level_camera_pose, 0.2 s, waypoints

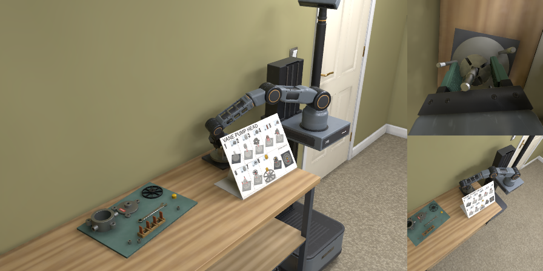R 84 1014 1966, 26 83 49, 88 1 -47, 57. Base. Camera 1097, -1 43 90, 100 2 0
R521753741526583549588501453057 B500500500

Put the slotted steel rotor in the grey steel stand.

R521753742526583549588500453067
